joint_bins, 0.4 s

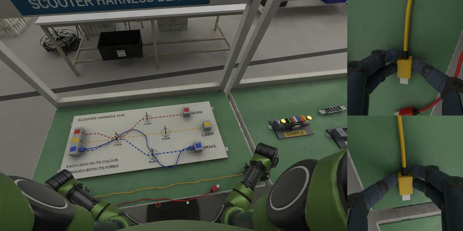R joints 44 -12 104 -28 -111 -54, 253 -440 19, 12 -2 -99, 99 9 11, 17, tips 0 -18 145, 12 16 146, -12 17 147. L joints 59 -17 108 -30 -108 -59, 174 456 19, 11 4 -99, -99 -6 -11, 17, tips 0 18 145, 12 -16 146, -12 -17 147. Torso joints 816. Base. Camera 100 -4 901, 54 -3 -84, -5 -100 0

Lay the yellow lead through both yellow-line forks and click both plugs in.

128 128 128 128 128 128 33 128 125 128 128 124 128 128 132 128 128 128 128 128 128 128 30 128 128 128 128 132 128 128 128 128 128 128 128 128
